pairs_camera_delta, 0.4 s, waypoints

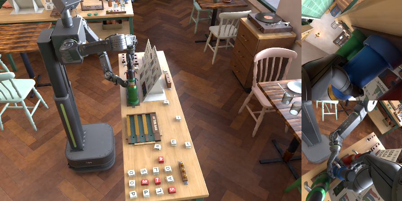R -154 -275 1856, 17 95 26, -32 -20 93, 31, tips 12 18 104, 20 62 105, 5 62 105, -9 35 48, -18 35 43. L -154 -140 1973, 99 -10 10, -14 -66 74, 68, tips 12 0 105, 17 -84 106, 3 -78 106, -11 -79 102, -23 -77 91. Base. Camera 1312, -1 -75 -66

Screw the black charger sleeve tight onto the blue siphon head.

R: position x=+1 y=+2 z=-1 rotation rx=+0.4 ry=+46.3 rz=+40.8 grip=-15 thumb thumb_x=+3 thumb_y=+20 thumb_z=-6 index index_x=-2 index_y=-12 index_z=-2 middle middle_x=+0 middle_y=-13 middle_z=-4 ring ring_x=+1 ring_y=-1 ring_z=+1 little little_x=+1 little_y=-1 little_z=+1 | L: position x=+1 y=+0 z=+0 rotation rx=-0.5 ry=-0.1 rz=+0.0 grip=-16 thumb thumb_x=+1 thumb_y=-24 thumb_z=-1 index index_x=+0 index_y=+5 index_z=+1 middle middle_x=+0 middle_y=+8 middle_z=-1 ring ring_x=+1 ring_y=+4 ring_z=+0 little little_x=+1 little_y=+5 little_z=+2 | base forward=+0 left=+0 turn_left=+0.0
